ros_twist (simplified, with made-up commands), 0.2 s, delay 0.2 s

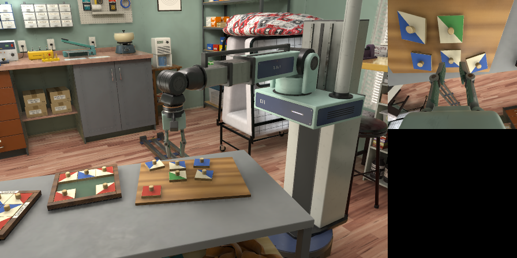R 666 116 67, 0 0 -100, 93 -37 0, 31. Base. Camera 1031 948 475, -44 -83 -34, -88 47 -3

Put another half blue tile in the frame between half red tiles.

twist: {linear: {x: 0.001, y: -0.001, z: -0.003}, angular: {x: 0.00, y: 0.00, z: 0.00}}
gripper: {position: 0.031}
cmd_vel: {linear: {x: 0.000, y: 0.000}, angular: {z: 0.00}}
